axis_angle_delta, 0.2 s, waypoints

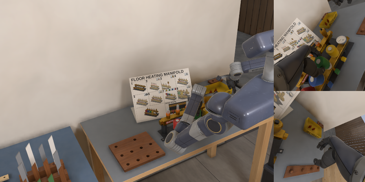R 479 -332 178, -13 -24 -96, 88 -47 0, 40, tips 15 19 124, 24 74 125, 6 74 125, -10 40 66, -21 39 59. L 472 -30 141, 0 0 -100, -82 57 0, 38, tips 15 -20 124, 24 -74 125, 6 -73 125, -10 -43 56, -22 -42 51. Base. Camera -565 955 1129, 75 -42 -51, -53 -85 -7

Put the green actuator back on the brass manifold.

right position: 0.0 0.0 0.0; rotation: -1.00 0.01 -0.01 0.1; gripper: 4.0; thumb: 0.0 0.0 0.0; middle: 0.0 0.0 0.0; ring: 0.0 0.0 0.0; little: 0.0 0.0 -0.1
left position: 0.0 0.0 0.1; gripper: 2.4; thumb: 0.4 -3.8 -1.3; index: -0.3 2.0 -0.5; middle: 0.0 1.8 -0.6; ring: 0.0 0.0 0.0; little: 0.0 0.0 0.0
base: 0.0 0.0 0.0
